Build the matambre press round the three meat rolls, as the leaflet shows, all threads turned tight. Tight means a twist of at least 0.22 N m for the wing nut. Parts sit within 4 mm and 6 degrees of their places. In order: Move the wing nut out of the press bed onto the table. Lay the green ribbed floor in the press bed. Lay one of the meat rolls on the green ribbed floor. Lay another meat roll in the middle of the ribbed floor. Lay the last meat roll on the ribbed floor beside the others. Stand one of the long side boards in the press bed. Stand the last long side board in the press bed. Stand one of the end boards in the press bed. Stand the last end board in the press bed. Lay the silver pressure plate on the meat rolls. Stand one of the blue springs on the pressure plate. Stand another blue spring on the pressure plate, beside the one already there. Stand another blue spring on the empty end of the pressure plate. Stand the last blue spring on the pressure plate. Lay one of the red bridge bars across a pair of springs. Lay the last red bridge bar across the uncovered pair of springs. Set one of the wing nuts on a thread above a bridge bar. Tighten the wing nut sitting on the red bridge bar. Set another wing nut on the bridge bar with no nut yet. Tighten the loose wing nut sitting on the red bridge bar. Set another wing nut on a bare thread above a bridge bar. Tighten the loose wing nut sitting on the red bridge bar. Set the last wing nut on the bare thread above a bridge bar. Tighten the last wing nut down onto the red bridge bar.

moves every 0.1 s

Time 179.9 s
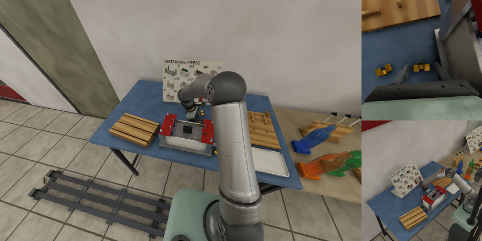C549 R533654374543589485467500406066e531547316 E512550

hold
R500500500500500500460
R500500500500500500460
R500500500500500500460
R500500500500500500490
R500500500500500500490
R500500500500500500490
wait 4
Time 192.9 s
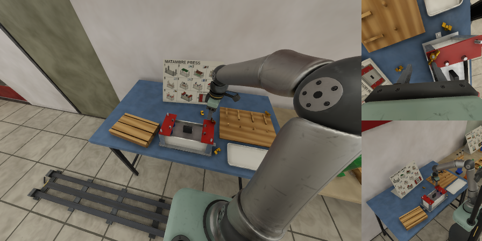C549 R544620363500600500455499411051e557524281 E512550

R521500508
R525500498
R521500487
R515500481
R504500479
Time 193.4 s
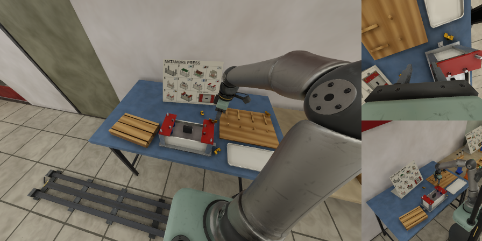C549 R554620359499600500455500411050e558523278 E512550

R492500481
R482500488
R476500497
R476500508
R480500516e506506517
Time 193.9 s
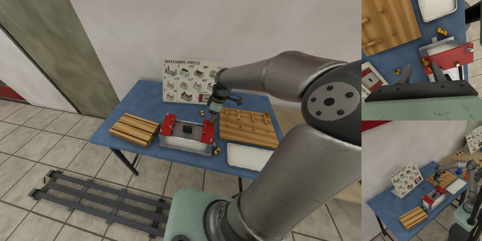C549 R544620357500600500455500411051e554522275 E512550

R491500520
R503500520
R513500515
R521500508
R524500497
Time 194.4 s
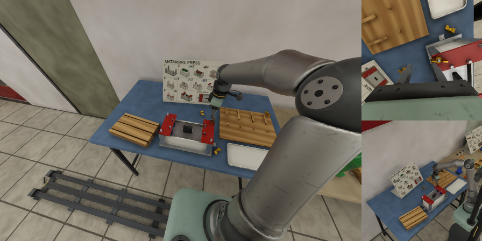C549 R549620364499600500455499411051e559525282 E512550

R522500488
R515499481500500499500
R505500478
R491500482
R483500486
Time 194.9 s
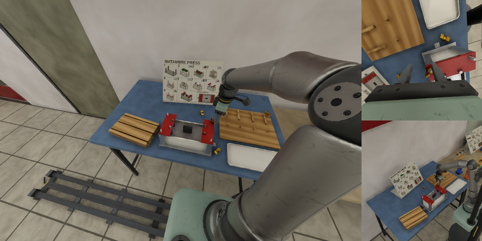C549 R551620355500600500455500411050e556522274 E512550

R485500486
R491500486
R491500494
R488500504
R491500505
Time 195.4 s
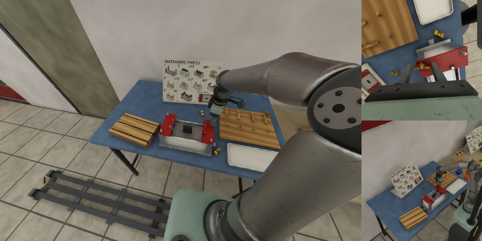C549 R545620352500600500455500411051e553521272 E512550

hold
hold
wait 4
R500504500
R500508500500500500460
R500506500500500500460
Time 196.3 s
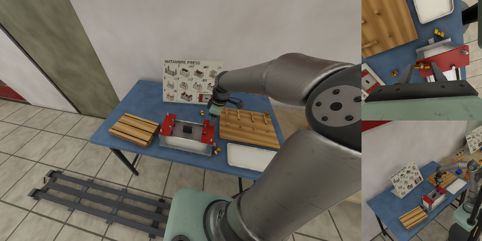C549 R545622353500600500455500411043e553521273 E512550

R500503500500500500460
R500503500500500500490
R500503500500500500490
R500503500500500500490
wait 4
R500503500500516500500
R500503500500531500500
R500503500500531500500
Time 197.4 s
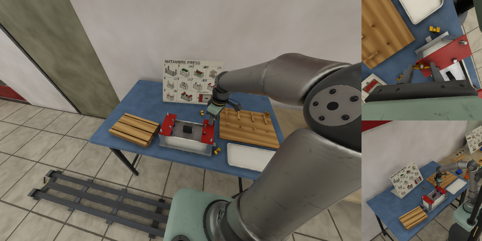C549 R545622353500600500432500427043e553521273 E512550

R500503500500525500500
R500503500500519500500
R500503500500513500500
R500503500500508500500
hold
